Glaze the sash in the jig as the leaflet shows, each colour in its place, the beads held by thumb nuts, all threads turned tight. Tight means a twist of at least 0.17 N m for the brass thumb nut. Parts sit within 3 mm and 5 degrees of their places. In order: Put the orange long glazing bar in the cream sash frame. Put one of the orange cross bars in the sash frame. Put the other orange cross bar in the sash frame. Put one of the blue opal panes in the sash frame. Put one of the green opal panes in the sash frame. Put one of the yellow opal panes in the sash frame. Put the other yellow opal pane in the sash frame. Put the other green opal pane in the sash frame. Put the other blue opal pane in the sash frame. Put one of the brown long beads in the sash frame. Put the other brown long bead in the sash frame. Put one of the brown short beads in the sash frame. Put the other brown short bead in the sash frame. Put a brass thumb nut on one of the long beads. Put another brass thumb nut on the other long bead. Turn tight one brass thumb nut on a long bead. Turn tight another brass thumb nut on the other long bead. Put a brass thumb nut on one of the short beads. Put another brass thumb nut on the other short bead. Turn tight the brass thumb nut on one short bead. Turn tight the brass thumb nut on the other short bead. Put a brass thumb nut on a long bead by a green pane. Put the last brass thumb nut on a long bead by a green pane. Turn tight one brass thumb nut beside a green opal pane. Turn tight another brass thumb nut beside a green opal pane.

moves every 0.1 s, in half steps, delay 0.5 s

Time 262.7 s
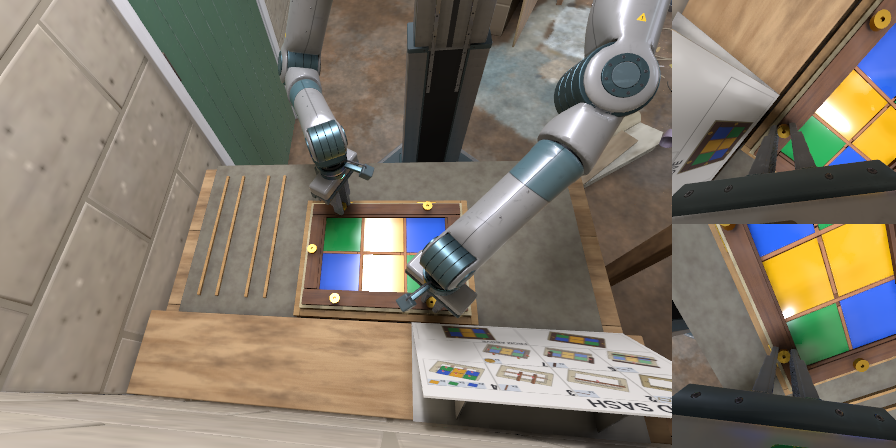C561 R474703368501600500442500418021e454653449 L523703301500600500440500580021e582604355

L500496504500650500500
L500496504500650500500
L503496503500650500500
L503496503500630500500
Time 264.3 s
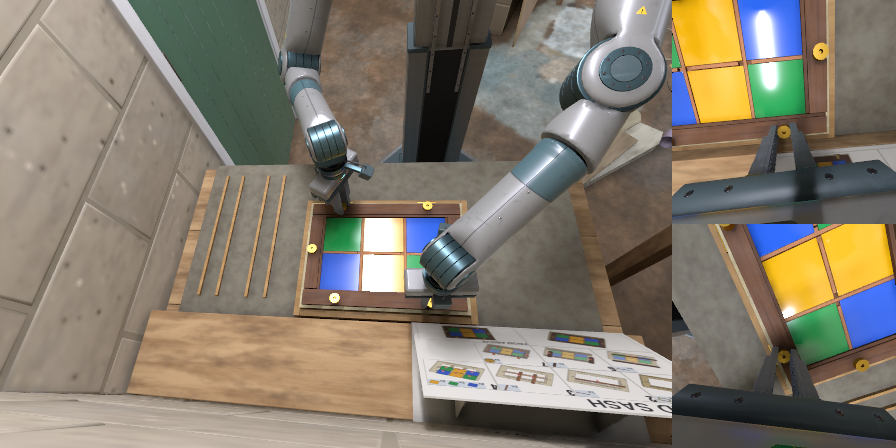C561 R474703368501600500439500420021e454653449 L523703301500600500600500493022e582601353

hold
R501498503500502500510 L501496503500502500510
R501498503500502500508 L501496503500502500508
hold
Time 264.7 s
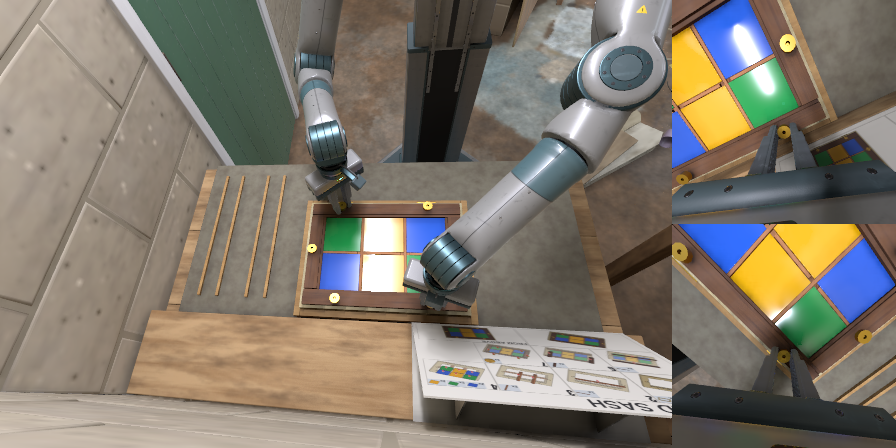C561 R474703368500600500416500446022e463656450 L523703301500600500592500460022e582600353

L503498503500502500500
R502492501 L503492503
R502480501 L503480503e507500498
R498462506 L508464507
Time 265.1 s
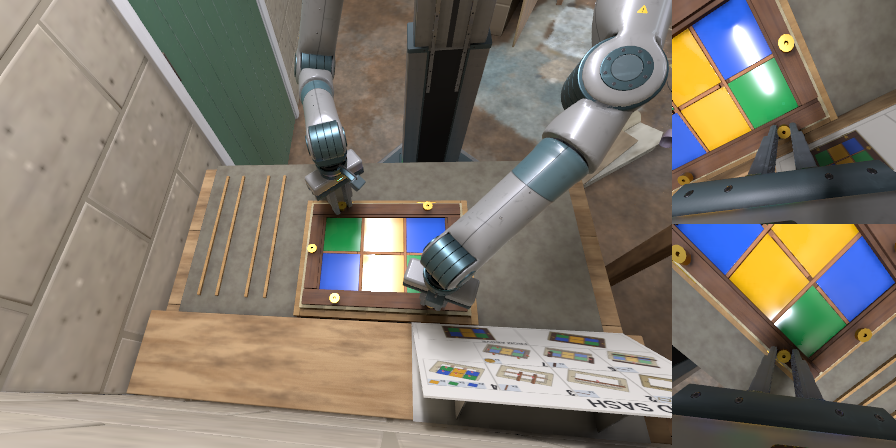C561 R474703368500600500415500447032e463656450 L523703301500600500591500459024e582600353

R487444517e479492494 L516450515
R469432537500500500540e439478509 L534440528500500500540
R447426561500500500540e392458532 L553436548500500500540
R423426584502500501540e369444557 L571438565500500500540
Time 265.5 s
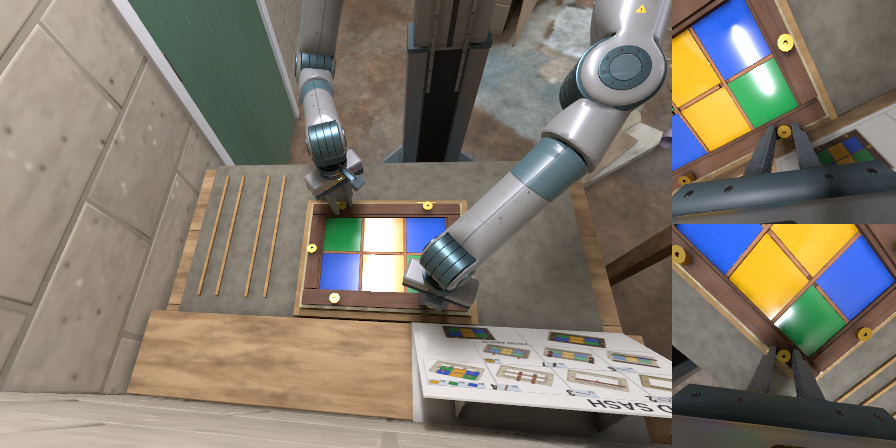C561 R474703368500600500415500447030e463656450 L523703301500600500591500458030e582600353

R405428605502500501540e374436585 L589436583502500501540
R397434615502500501540e395436603 L599440593502500501540
R403446609500500500523 L608444599502500501520
R421460590 L604456597
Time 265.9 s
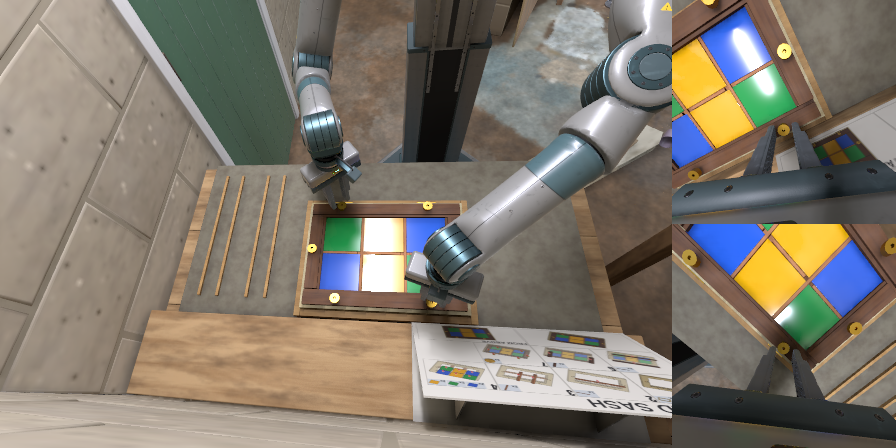C561 R472695370501600500415500447036e460655450 L525696303500600500591500458039e590598350

R447476561 L595466587
R468488535 L576478569
L553486548
L532494529
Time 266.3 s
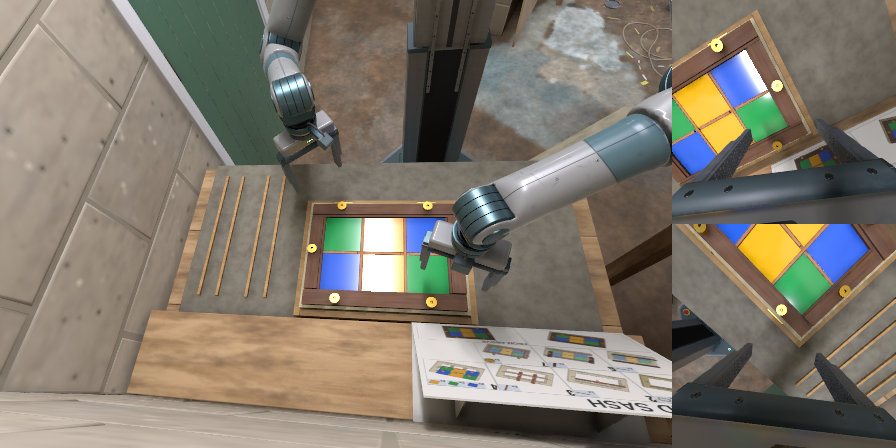C561 R458684385500600500415500448116e440646463 L537686314500600499591500458119e614593345

hold
L508498507503500499500
hold
hold
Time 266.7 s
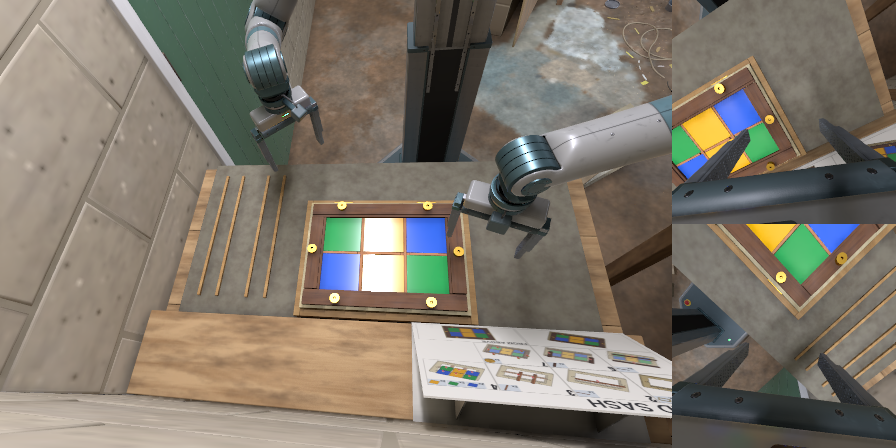C561 R448679397500600499415500448128e434639476 L553680328499600498591500458128e634590345

hold
hold
hold
L500500500
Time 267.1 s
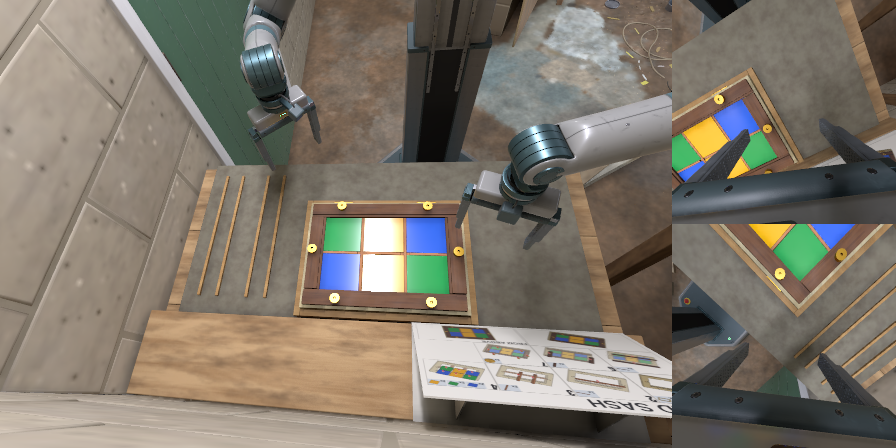C561 R447679397500600500415500448128e433639477 L556679331500600499591500458128e638590346

hold
hold
hold
hold
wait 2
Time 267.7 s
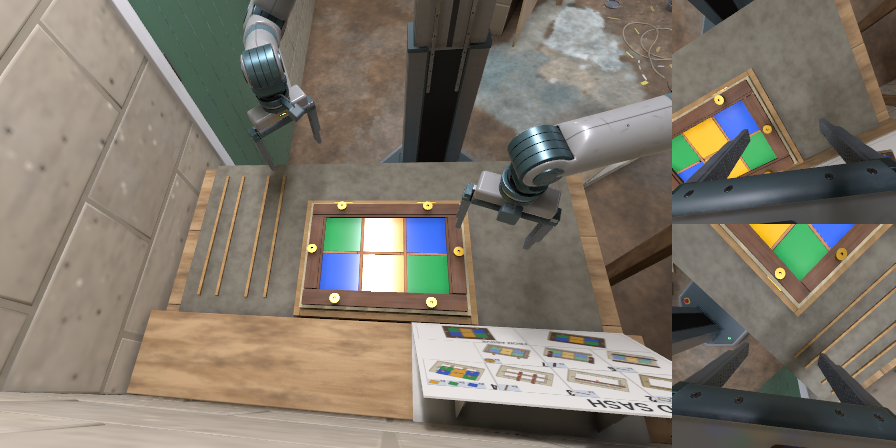C561 R447679397500600500415500448128e433639477 L556679331500600500591500458128e637590346

hold
hold
hold
hold
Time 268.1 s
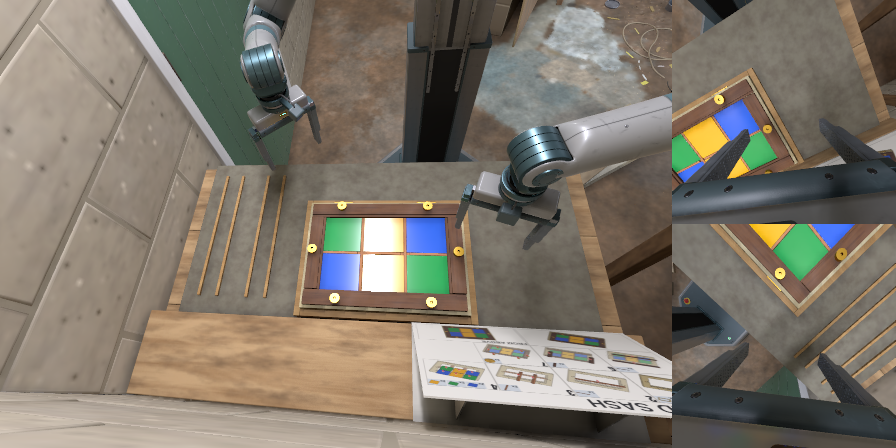C561 R447679397500600500415500448128e433639477 L556679331500600500591500458128e637590346

hold
hold
hold
hold
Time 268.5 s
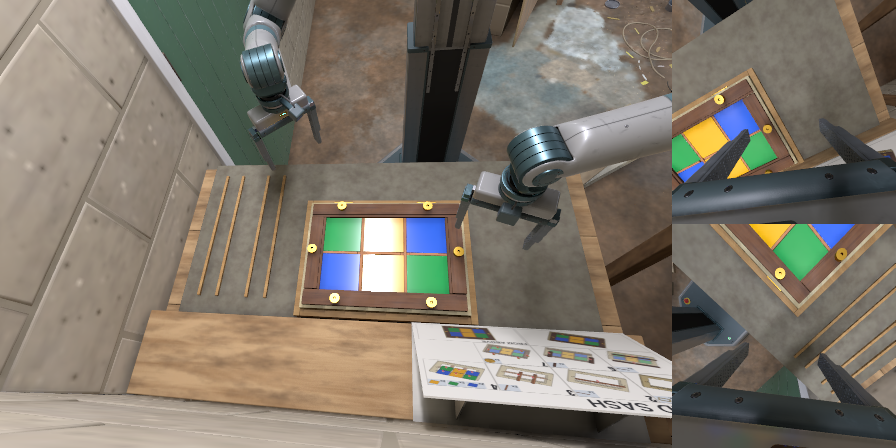C561 R447679397500600500415500448128e433639477 L556679331500600500591500458128e637590346

done
